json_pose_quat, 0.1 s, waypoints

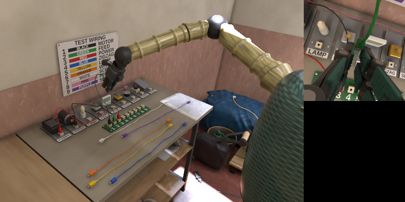R 932 -178 195, 49 -10 -87, -20 -98 1, 12. Base. Camera 238 750 773, 36 -79 -50, -89 -46 7
{"arm": {"position": [0.932, -0.178, 0.195], "rotation": [0.029, 0.962, -0.096, 0.255], "gripper": 0.012}, "base": [0.000, 0.000, 0.000]}

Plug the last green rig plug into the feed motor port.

{"arm": {"position": [0.938, -0.168, 0.164], "rotation": [0.017, 0.964, -0.113, 0.240], "gripper": 0.000}, "base": [0.000, 0.000, 0.001]}
